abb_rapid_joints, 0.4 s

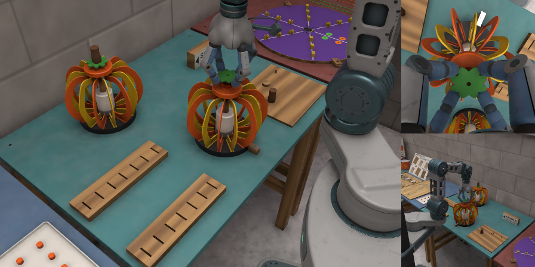R joints 66 -50 -3 117 -1 66 -61, 419 -229 211, 1 1 -100, 68 73 1, 46, tips 0 -32 157, 33 0 157, 0 34 157, -32 0 157. Torso joints 580. Base. Camera 249 542 748, 22 -70 -69, -95 -30 1
MoveAbsJ [65.6,-50.0,-2.9,116.8,-1.1,65.9,-61.5], vmax, fine, tool0;
g_MoveTo 46.1;
Set_thumb [0.0,-31.6,156.7];
Set_index [32.9,0.0,156.8];
Set_middle [0.0,33.5,157.3];
Set_ring [-32.3,0.0,156.9];
Set_torso [580.2];
Set_base [0.0,0.0,0.0];

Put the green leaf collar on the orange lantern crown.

MoveAbsJ [66.2,-49.8,-2.6,118.1,-2.3,63.8,-61.1], vmax, fine, tool0;
g_MoveTo 31.3;
Set_thumb [0.0,-19.9,151.8];
Set_index [15.0,0.0,149.6];
Set_middle [0.0,14.4,149.8];
Set_ring [-14.6,0.0,149.7];
Set_base [-0.3,0.0,0.0];
